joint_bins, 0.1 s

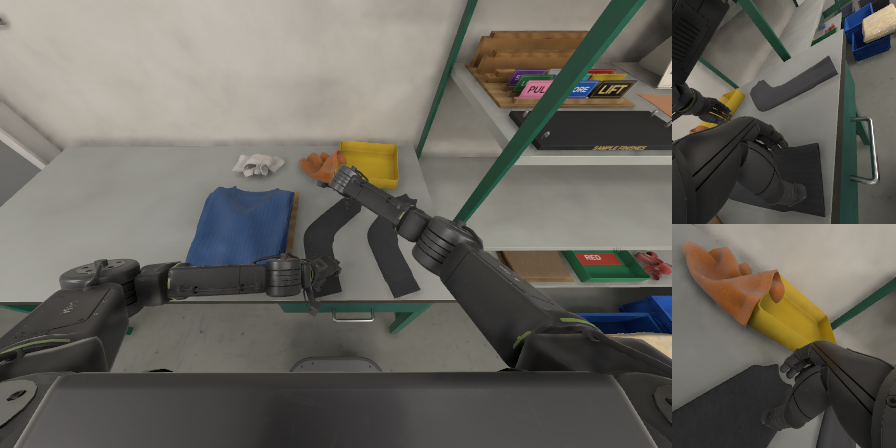R joints 56 4 -66 52 15 -71 75, 652 -54 179, 0 0 -100, 91 -42 0, 50, tips 12 8 105, 18 71 105, 4 70 105, -10 71 102, -23 73 92. L joints 46 41 -90 125 19 -59 50, 356 25 180, 0 0 -100, -71 70 0, 49, tips 12 -9 104, 18 -70 105, 3 -70 105, -11 -71 103, -24 -72 92. Torso joints 750. Base. Head 0 54. Camera 127 1 772, 58 0 -82, 0 -100 0

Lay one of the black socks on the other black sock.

128 127 128 126 128 130 128 158 128 128 128 128 128 128 128 128 128 128 128 128 128 128 128 127 127 128 127 127 129 128 156 128 128 128 128 128 128 128 128 128 128 128 128 128 128 128 128 128 128 128 128 128
